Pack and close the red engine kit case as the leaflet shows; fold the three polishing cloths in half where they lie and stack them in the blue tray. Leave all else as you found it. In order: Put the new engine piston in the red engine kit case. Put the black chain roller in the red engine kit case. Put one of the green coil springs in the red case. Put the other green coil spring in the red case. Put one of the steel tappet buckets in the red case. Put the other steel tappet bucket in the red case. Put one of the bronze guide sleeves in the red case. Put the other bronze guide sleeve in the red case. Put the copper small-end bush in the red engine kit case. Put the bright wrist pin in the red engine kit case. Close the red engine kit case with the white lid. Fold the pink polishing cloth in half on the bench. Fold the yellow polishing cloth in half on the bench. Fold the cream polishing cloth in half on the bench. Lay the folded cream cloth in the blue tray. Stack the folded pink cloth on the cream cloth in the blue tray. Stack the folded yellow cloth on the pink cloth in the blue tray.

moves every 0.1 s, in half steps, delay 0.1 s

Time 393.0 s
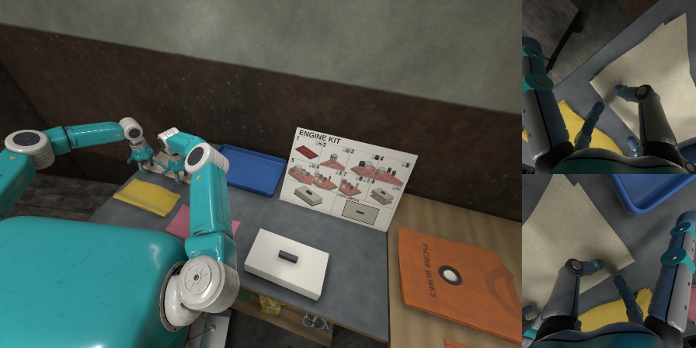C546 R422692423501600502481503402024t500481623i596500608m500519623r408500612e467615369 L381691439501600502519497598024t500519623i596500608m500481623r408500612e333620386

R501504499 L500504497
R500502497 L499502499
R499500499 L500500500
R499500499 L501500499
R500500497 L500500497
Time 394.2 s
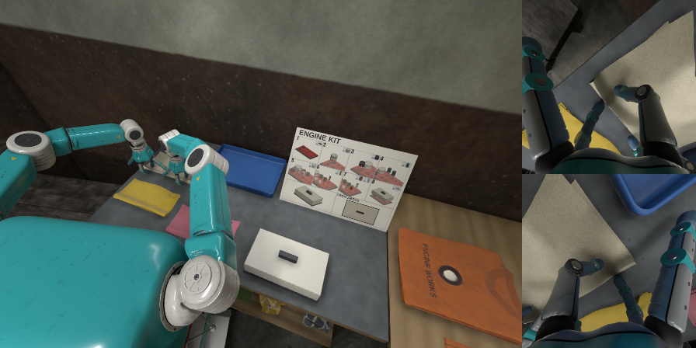C546 R423693424501600503481503402023t500482623i596500608m500518624r408500612e466617369 L381693439501600503519497598023t500518623i596500608m500481623r408500612e334621386

R500496506t500505500m500494500 L501496504m500505500
R500496506t500505500m500494500 L500496506t500495500m500505500
R501496504t500505500m500494500 L500496506t500495500m500505500
R501496504t500505500m500494499 L501496504m500505500
R501496504t500505500m500493499 L501496504t500495500m500505500
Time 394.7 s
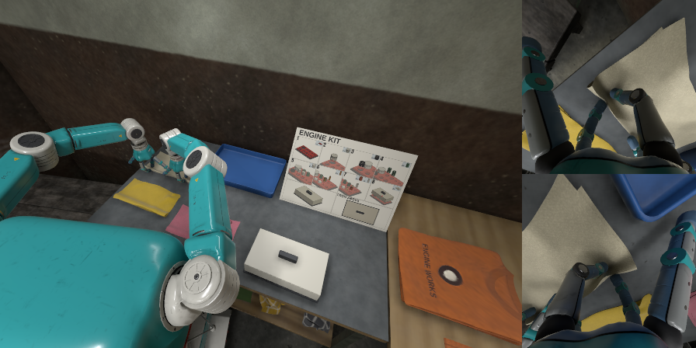C546 R423693425501600502481503402006t500490623i596500608m500510624r408500612e465618369 L382693441501600502519497598009t500510623i596500608m500488623r408500612e336622386

R501496504t500505500m500493499 L501496504t500495500m500505500
Rt500505500m500493501 Lt500495500m500506500
R500498500t500506499m500492501 Lt500495500m500506500
Rt500507499m500492500 Lt500495500m500508501
Rt500506497m500492497 L500498500t500493499m500509500
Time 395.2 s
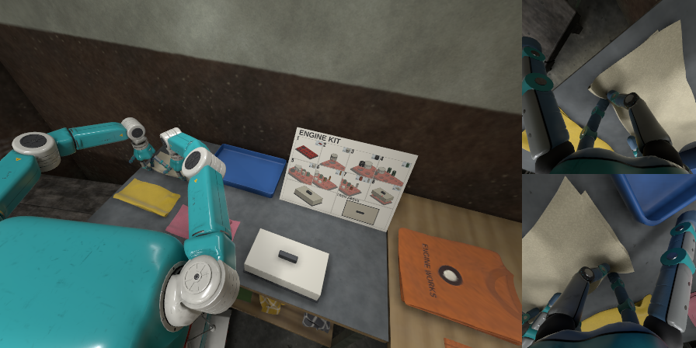C546 R423693426501600502481503402000t500492626i596500608m500506627r408500612e464619369 L382692441501600503519497598000t500506625i596500608m500492626r408500612e337622386

Rt500511494i499500501m500484493r497500498 Lt500495498m500510498
Rt500516490i496500504m500477487r501500500 Lt500489494i498500502m500516493r497500498
Rt500518490i494500505m500474486r503500503 Lt500484491i495500504m500524488r501500500
Ri494500505r505500504 Lt500483490m500526486r503500503
Ri495500504r505500504 Li495500504r505500504
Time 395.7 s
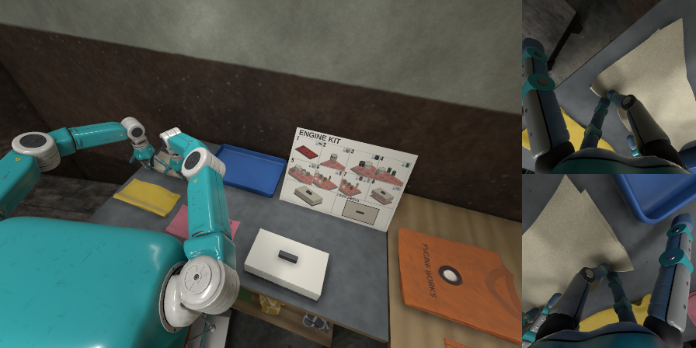C546 R423693426501600502481503402000t500492626i592500613m500504627r410500613e464619369 L382692441501600502519497598000t500506626i593500611m500494628r409500613e337622386

Ri495500504r506500504 Li495500504r505500504
Ri495500504 Li495500504r506500504
Rt500518489r504500503 Li494500504
Rr505500503 Li494500504r504500503
Li494500504r505500503
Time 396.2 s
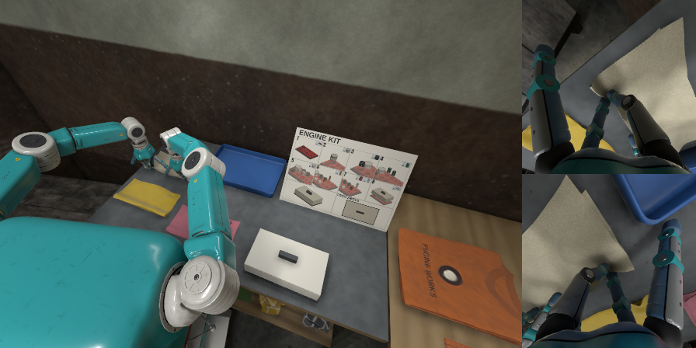C546 R423693426501600503481503402000t500492626i586500617m500504627r414500617e464619369 L382692441501600502519498598000t500506626i585500617m500495628r415500617e337622386

Ri499500501r502500501 Li494500503
Rr504500502 Li494500503r501500501
Rr504500503 Lr501500500
Rr505500503 Li495500502
R501500501 Lr500500499
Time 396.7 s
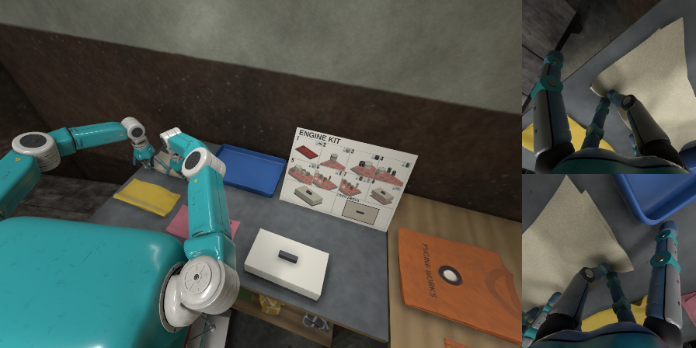C546 R423693426501600502481503402000t500492626i584500618m500504627r418500619e464619369 L382692441501600502519498598000t500506626i578500621m500495628r420500620e337622386

R501498501r500500499 L500500500r502500501
R501494501r500500499 L500496500r504500502
R500490500503500500500r501500501 L501492501501500499500r505500502
R500486500r505500502 L501486501
R499480499504500499500r504500502 L500482500504500499500r502500501
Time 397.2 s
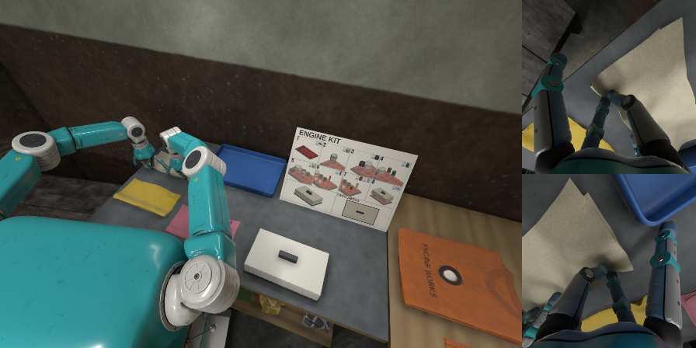C546 R423691426501600504481504402000t500492626i584500618m500504627r420500620e465617369 L382691442501600503519497598000t500506626i575500622m500495628r424500622e336621386

R500478500r501500500 L501478501
R501476501503500497500r502500500 L501476501504500499500
R501474501504500499500 L504474501504500499500
R501472501504500499500 L501474501504500499500
R501474501504500499500 L500474503504500499500
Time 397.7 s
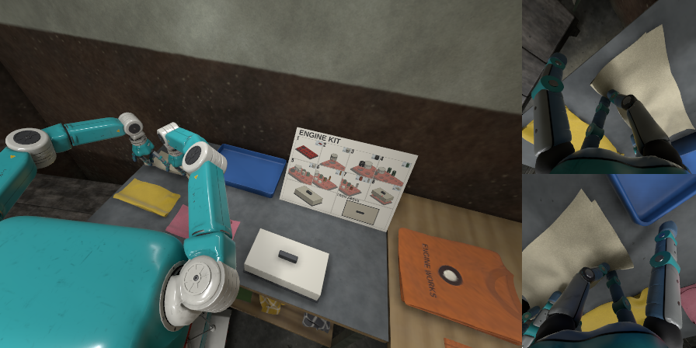C546 R423685427503600507481508402000t500492626i584500618m500504627r425500622e466613369 L383685443503600507519493598000t500506626i575500622m500495628r424500622e335618386

R501476501 L500476503504500499500
R501478501503500500500 L501478501
R501480501503500500500 L501482501503500500500
R500484500501500499500 L501486501
R500490500501500499500 L500490500501500499500
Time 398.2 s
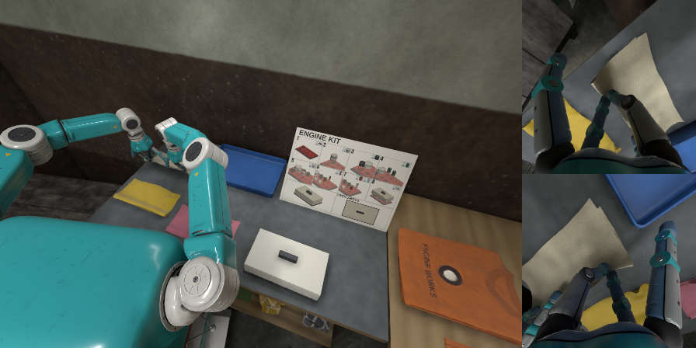C546 R424681428503600509481510402000t500492626i584500618m500504627r425500622e466609368 L383681444503600509519490598000t500506626i575500622m500495628r424500622e334615386

R499492499 L499492499
L499494499
hold
R500498500 L501496499
hold
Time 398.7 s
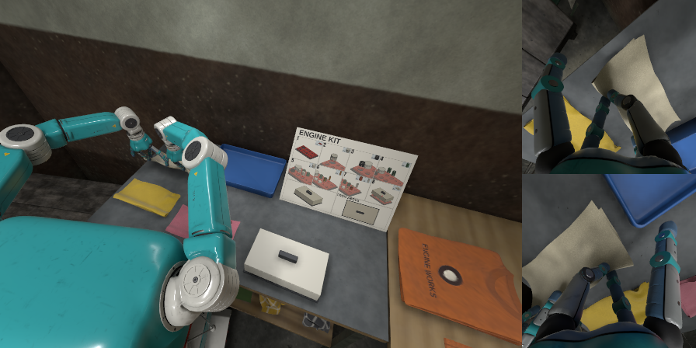C546 R424680429504599510481510402000t500492626i584500618m500504627r425500622e466609368 L383680444504599510519490598000t500506626i575500622m500495628r424500622e334615385

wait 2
R500496497
R501494499501500499500 L500494500
R501488501 L501490501503500500500
R501484504504500499500 L501484501504500499500
R501480504506500497500 L501480504506500497500
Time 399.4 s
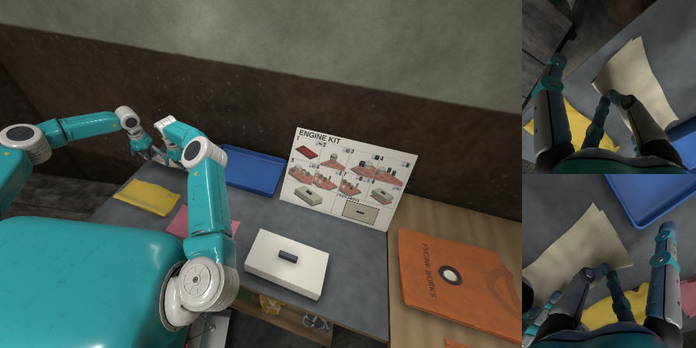C546 R424679429504599511481512402000t500492626i584500618m500504627r425500622e466608368 L383679445504599511519488597000t500506626i575500622m500495628r424500622e333614385

R503476506506500497500 L503474506506500497500
R504470507509500497500 L506470509509500497500
R506466511509500497500 L506466511510500496500
R506462511510500496500 L506462511510500496500
R506458511511500497500 L506458511510500496500
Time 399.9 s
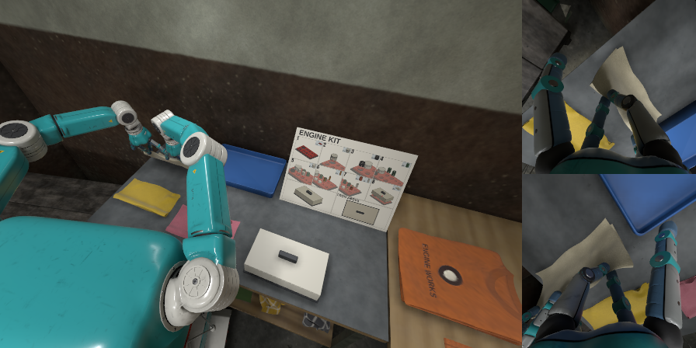C546 R425671432507598518482519404000t500492626i584500618m500504627r425500622e466603367 L385671448507598519518480596000t500506626i575500622m500495628r424500622e332610385

R507456510513500496500 L506456509513500496500
R507456507513500496500 L506456509513500496500
R506456506513500496500 L506456509511500494500
R507458507511500494500 L507458507511500494500e493474493
R506462506511500494500 L507460504513500496500e494474494
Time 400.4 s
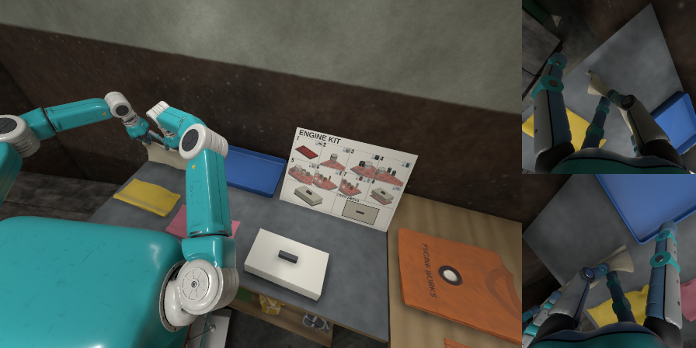C546 R427660435511595529483531406000t500492626i584500618m500504627r425500622e468596365 L386660451512595529517469594000t500506626i575500622m500494628r424500622e330605383

R506462503511502494500 L506462503511500497500
R506466503510500496500 L504468501510500496500
R503474503509500497500 L503472503507500496500
R501480501 L503480503506500497500
R503484500504500499500 L503486500m500525485
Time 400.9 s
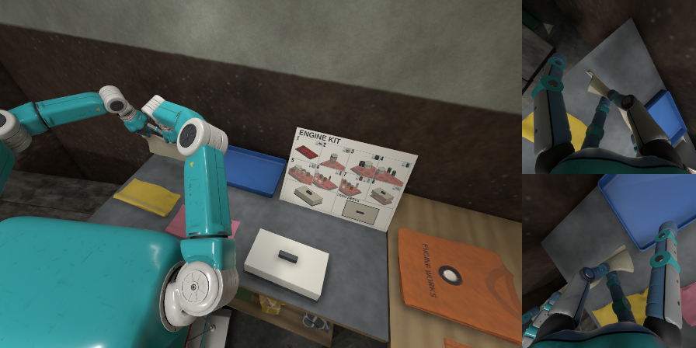C546 R428653437514592537484539409000t500492626i584500618m500504627r425500622e468590363 L388653452514592537516461591000t500506625i575500622m500494628r424500622e328601382

R501490499 L501490499503500500500
R501494499
Lt500483490
hold
hold
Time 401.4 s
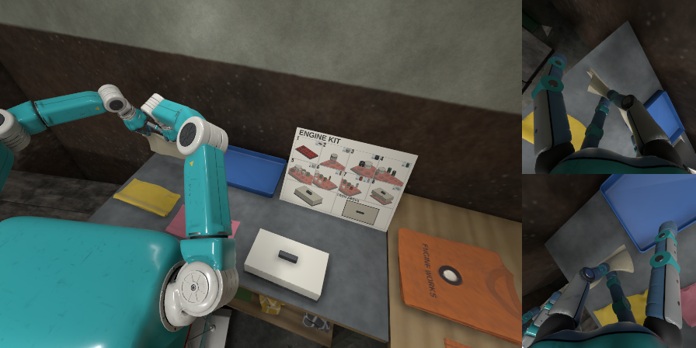C546 R428652437514591538484540410000t500492626i584500618m500504627r425500622e469590363 L388652453514591538516460590000t500505625i575500622m500494628r424500622e328600382

hold
hold
hold
hold
hold
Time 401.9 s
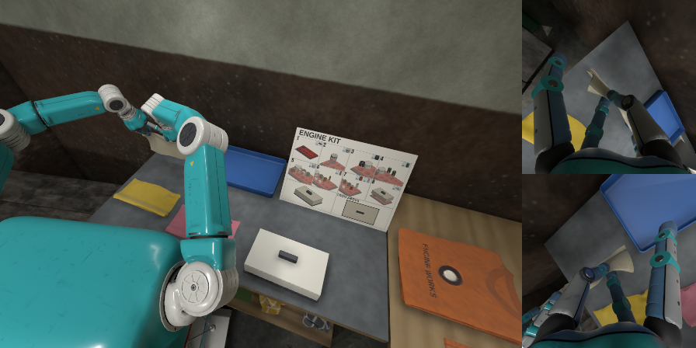C546 R429652437514591538484540410000t500492626i584500618m500504627r425500622e469590363 L388652453514591538516460590000t500505625i575500622m500494628r424500622e328600382

hold
hold
hold
hold
hold
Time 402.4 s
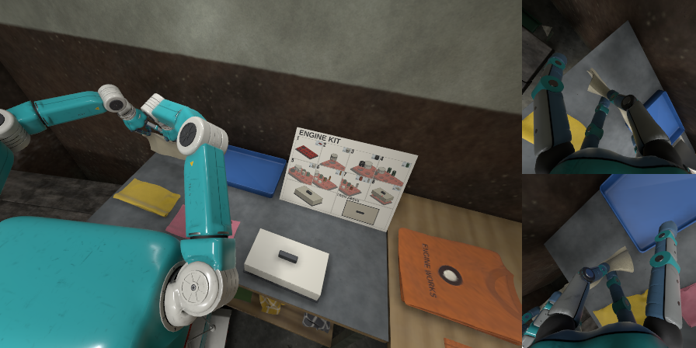C546 R429652437514591538484540410000t500492626i584500618m500504627r425500622e469590363 L388652453514591538516460590000t500505625i575500622m500494628r424500622e328600382

hold
hold
hold
hold
B499500494
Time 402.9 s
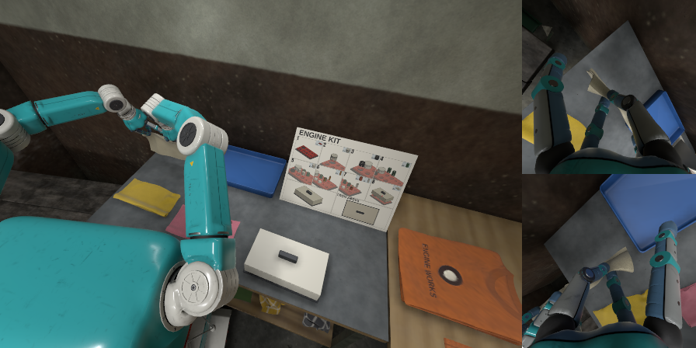C546 R428652437514591538484540410000t500492626i584500618m500504627r425500622e469590363 L388652453514591538516460590000t500505625i575500622m500494628r424500622e328600382

B498500480
L503494497 B497500461
R503494497 B495499447
R504496499 B494497440
R501498499 L500498500 B494495437
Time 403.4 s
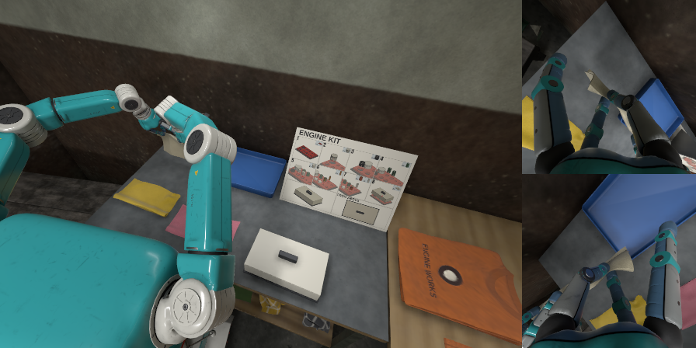C546 R447652431520591536472540413000t500492626i584500618m500504627r425500622e477590352 L409652452520591536528460587000t500505625i575500622m500494628r424500622e340600391

B495493440
B496490449
B497488464
B498486483
L496496496
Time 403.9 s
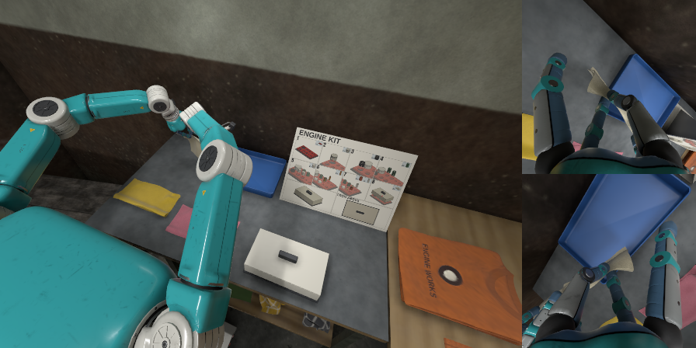C546 R466652423524591532459540418000t500492626i584500618m500504627r425500622e484590341 L432652450524591532541460582000t500505625i575500622m500494628r424500622e355600399

R494494497 L494496497
L496496499
hold
hold
hold
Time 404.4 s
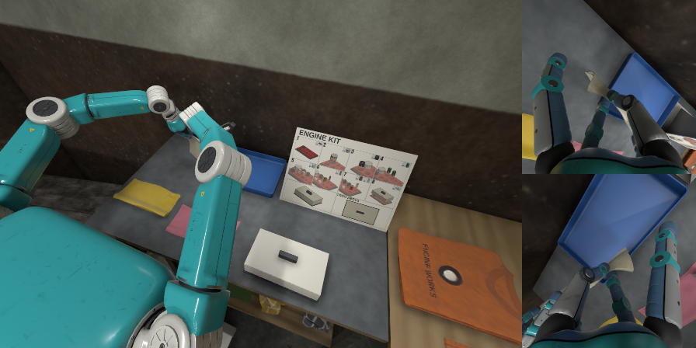C546 R466652423525591532459540418000t500492626i584500618m500504627r425500622e483590340 L431652449525591532541460582000t500505625i575500622m500494628r424500622e354600398

hold
hold
hold
B500500500
hold
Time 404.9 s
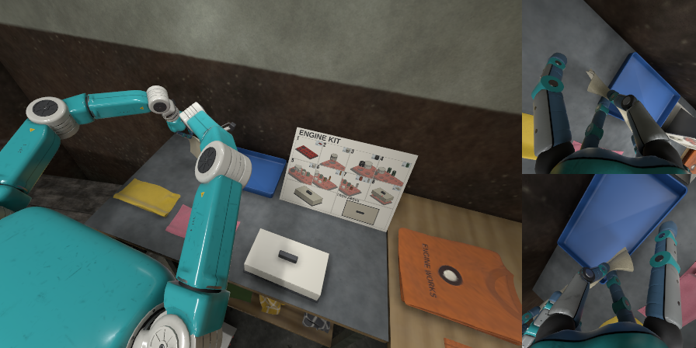C546 R466652422525591532459540418000t500492626i584500618m500504627r425500622e483590340 L431652449525591532541460582000t500505625i575500622m500494628r424500622e354600398

hold
hold
hold
hold
R499496499 L497496497
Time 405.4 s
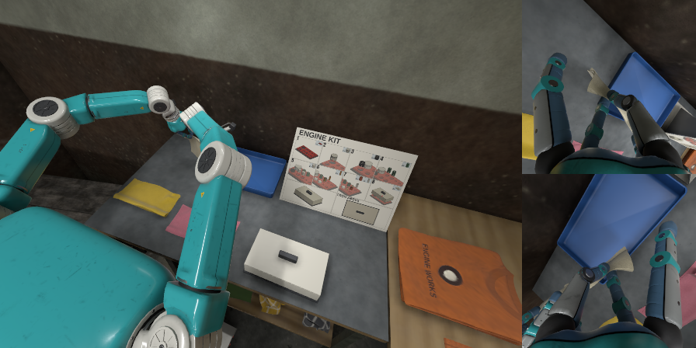C546 R466652422525591532459540418000t500492626i584500618m500504627r425500622e483590340 L432652449525591532541460582000t500505625i575500622m500494628r424500622e354600399

hold
hold
hold
hold
hold
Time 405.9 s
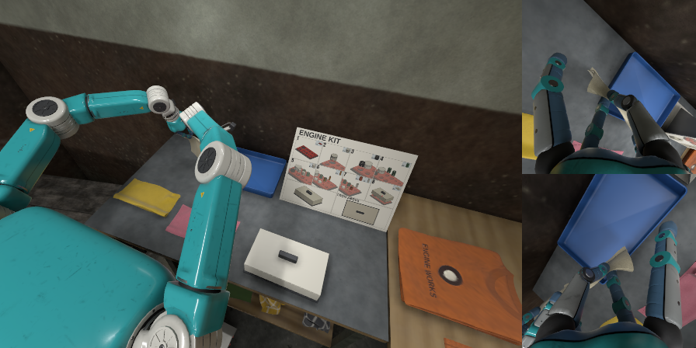C546 R466652423525591532459540418000t500492626i584500618m500504627r425500622e483590340 L431652449525591532541460582000t500505625i575500622m500494628r424500622e354600399

hold
hold
hold
hold
hold
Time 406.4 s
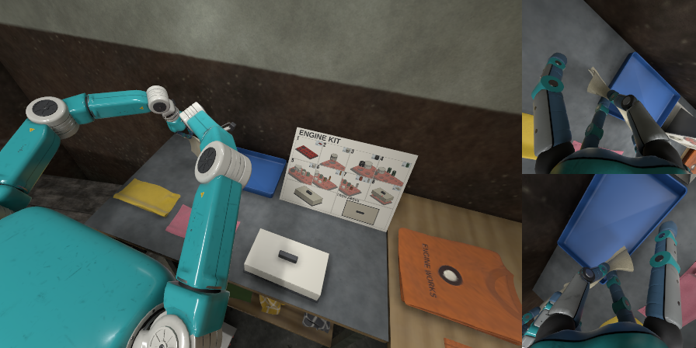C546 R466652423525591532459540418000t500492626i584500618m500504627r425500622e483590340 L431652449525591532541460582000t500505625i575500622m500494628r424500622e354600399

hold
hold
hold
R501498499 L503496497
R507498499501498499500 L509496497501498499500
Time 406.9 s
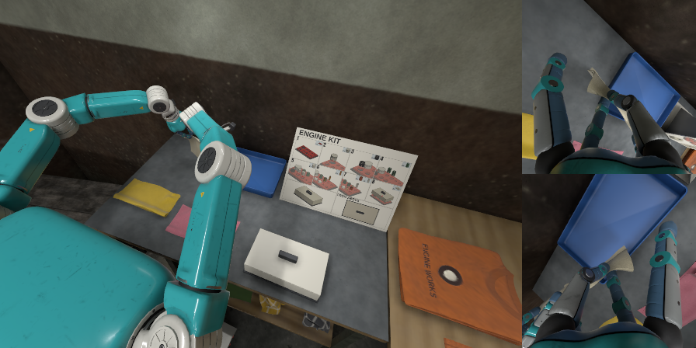C546 R466652423525591532459540418000t500492626i584500618m500504627r425500622e483590340 L431652449525591532541460582000t500505625i575500622m500494628r424500622e354600398

R517498500 L514496497503496497500
R524496502503496497500 L517498497501494496500
R532498505504494499500 L525498497501494496500
R540498506506492497500 L533498496503492494500
R548498506506490494500 L538496493506490494500
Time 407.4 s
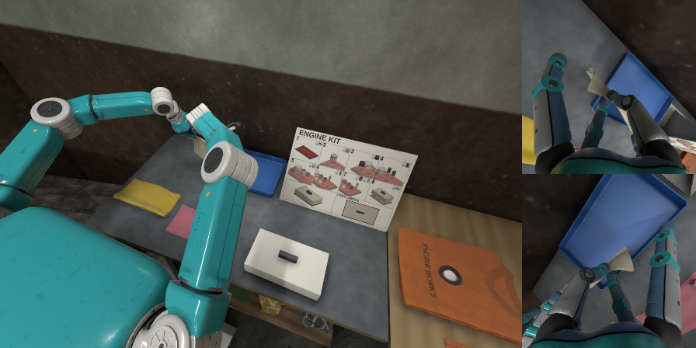C546 R473652424525590536464543417000t500492626i584500618m500504627r425500622e488589339 L437652449526590535535457583000t500505625i575500622m500494628r424500622e359601398

R549496508506488494500 L541496493506490494500
R552496508507488496500 L544496493504488493500
R554496509506490497500 L544498493504488493500
R554498509506490497500 L544496493506488494500
R552498511507488496500 L542496495506488494500
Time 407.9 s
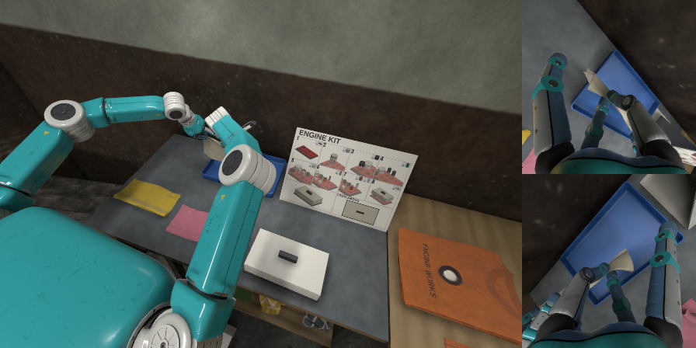C546 R487652427524587543474549416000t500492626i584500618m500504627r425500622e498590336 L449652448527587542523452584000t500505625i575500622m500494628r424500622e369601396

R551498512507488496500 L542498498507490493500
R548500515509490497500 L541502502507490493500
R544504525510492496500 L537506512507490493500
R539508532511492494500 L532508519507492490500
R536512534510492496500 L529510524507492490500
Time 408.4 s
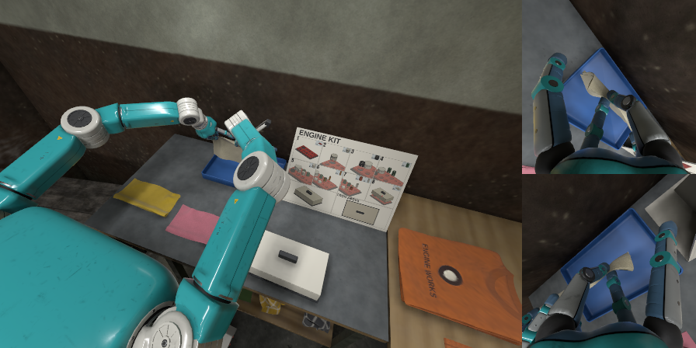C546 R500653433522582552484556419000t500492626i584500618m500504627r425500622e504594335 L460653450528582550512446583000t500505625i575500622m500494628r424500622e380605392

R535510536510492496500 L529510524509490492500
R535510533510492496500 L532510522509490492500
R532514530510494496500 L529514522509492492500
R524524521506496497500 L520524514506496494500
R511532511 L511532506503498497500
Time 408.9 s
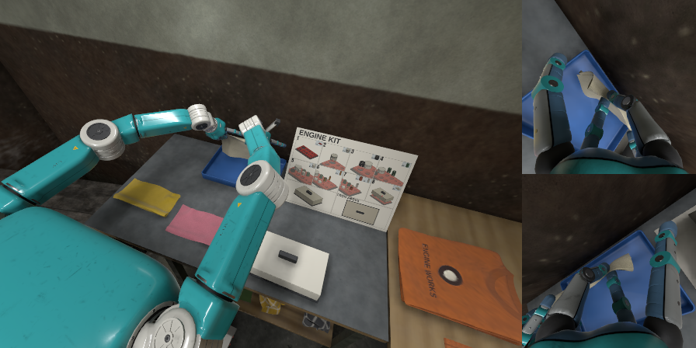C546 R509658442521577560491562422000t500492626i584500618m500504627r425500622e504604339 L468658456530577557502440580000t500505625i575500622m500494628r424500622e391613387

R504538501500498500500 L503538500499498499500
R499540493497498500500 L497540494496500501500
R492538483494500503500 L493538482494502506500
R488534473490500504500 L490534473491502508500
R488530467487500504500 L488530467489500508500
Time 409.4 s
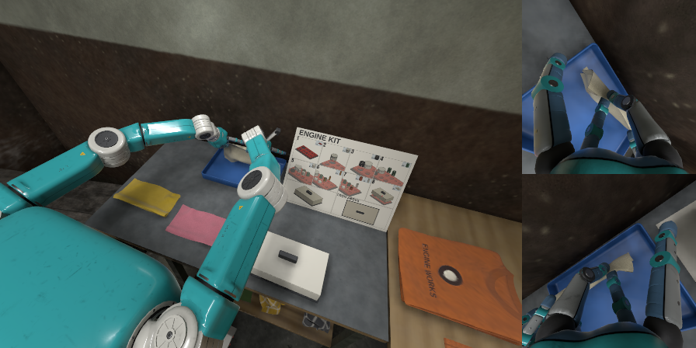C546 R508669440519580556491559420000t500492626i584500618m500504627r425500622e505608339 L467669454527580553504444582000t500505625i575500622m500494628r424500622e391618388

R489530466486500505500 L486530466487500510500
R488530467486500505500 L485530467487502510500
R486530466484500504500 L486530466486502511500
R485526464483500505500 L488526464486500514500
R486524463482500507500 L488524462486500514500
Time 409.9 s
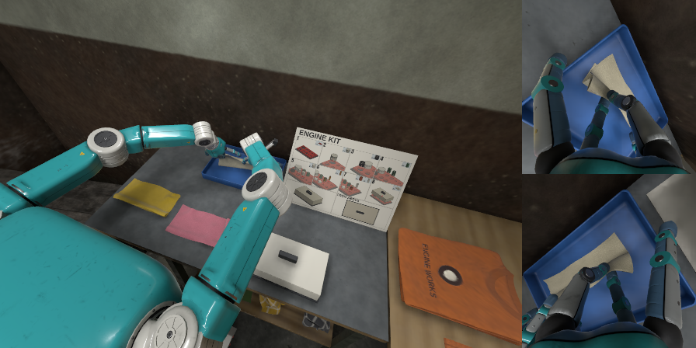C546 R504678430515588544488546412000t500492626i584500618m500504627r425500622e508609338 L463678445519588543510455589000t500505625i575500622m500494628r424500622e390619388

R488520464482500507500 L489520463484500515500
R488514467483500505500 L488516467487500515500
R488510473486500505500 L490510473489500514500
R490508479489500506500 L492506480491500511500
R495504486491500503500 L495504486494500506500
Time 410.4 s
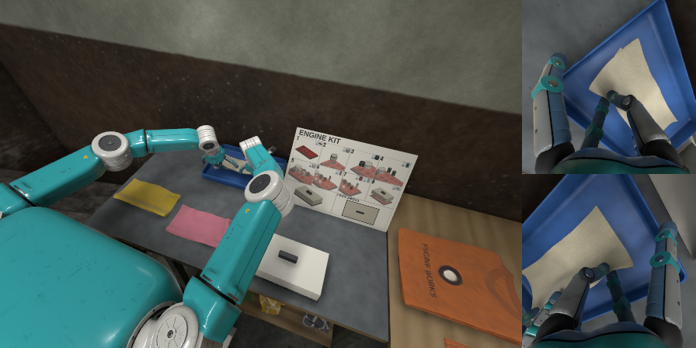C546 R501683422510594531486532406000t500492626i584500618m500504627r425500622e509610337 L460683437507594532515467593000t500505625i575500622m500494628r424500622e393621386

R497502491 L496502490497500503500
L497500494
hold
R500496497
hold
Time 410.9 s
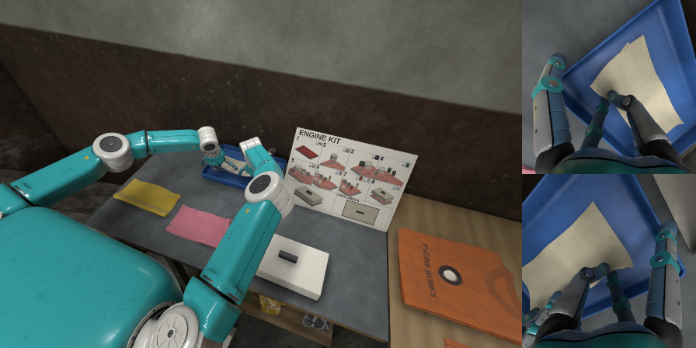C546 R501684421510595529486531406000t500492626i584500618m500504627r425500622e509610337 L460684435506595531515469594000t500505625i575500622m500494628r424500622e393621386

hold
L499496499
hold
hold
R499496496 L499496496
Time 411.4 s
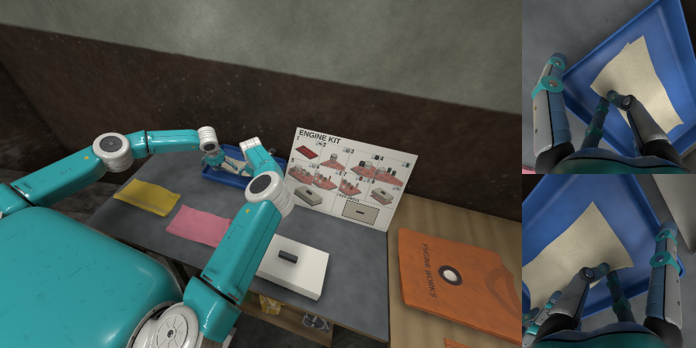C546 R501684421510595529486531406000t500492626i584500618m500504627r425500622e509610337 L460684435506595531516469594000t500505625i575500622m500494628r424500622e393621386

R496496493 L496496493
R496496490 L496496490
R496496490 L496496490
R496496490 L496496490
R496496490 L496496490
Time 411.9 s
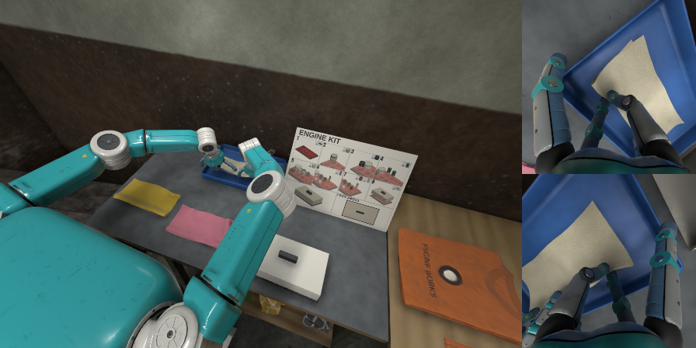C546 R500684419510595529486531406000t500492626i584500618m500504627r425500622e510608336 L459684434506595531515468594000t500505625i575500622m500494628r424500622e391620388

R496496490e501488496 L496496490
R497496491 L497496491
R497496494 L497496494
hold
hold
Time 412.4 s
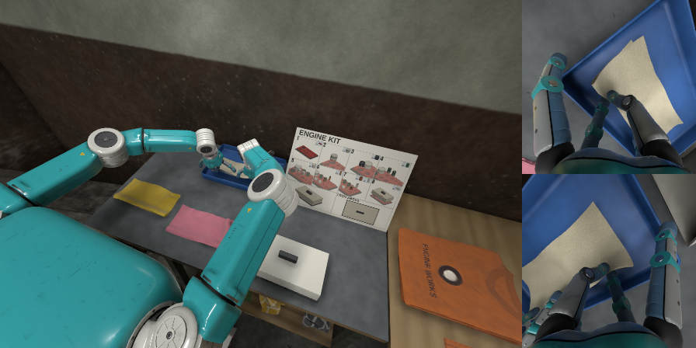C546 R500684418510595529486531406000t500492626i584500618m500504627r425500622e511606336 L459684432506595531515468594000t500505625i575500622m500494628r424500622e390619389

hold
Rr499500500 Lt500484490
Rt500511493i504500497m500485492r495500498 Lt500491493i506500498m500517490r495500497
Rt500498496i507500495m500503496r486500493 Lt500505497i511500494m500499495r488500494
Rt500489497i512500491m500510495r483500490 Lt500516500i515500491m500487496r481500487
Rt500488498m500514495r486500491 Lt500515499i514500490m500484496r484500489
Rm500520497r490500492 Lt500512500m500484498
Rt500496500i503500497m500513501 Lt500504499i507500495m500492500r494500495
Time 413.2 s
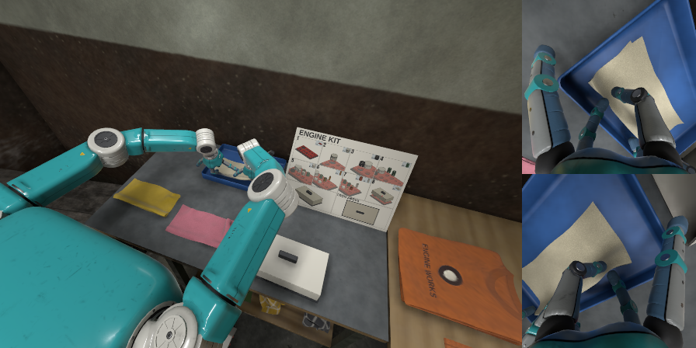C546 R500684418510595529486531406016t500482623i593500612m500511622r408500612e511606336 L459684432506595531515468594021t500519624i591500613m500485623r408500612e390619389

Ri503500497 Lr497500497
Ri503500497m500502501 Lt500499500i503500498r498500498
Ri502500498
hold
Ri502500498
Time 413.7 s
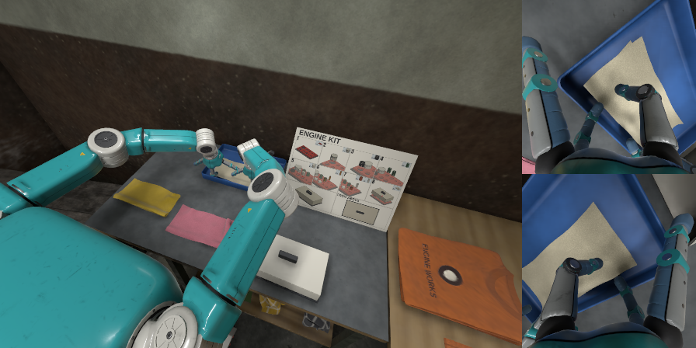C546 R500684418510595529486531406028t500479623i593500612m500521623r404500608e511607336 L459684432506595531515469594027t500520623i597500608m500479623r404500609e390619389

R500494497i502500498 L500494497
R499492496i502500498 L499492496
R499488496 L499488496
R499484496i505500496 L497484497
R497480494 L497480494
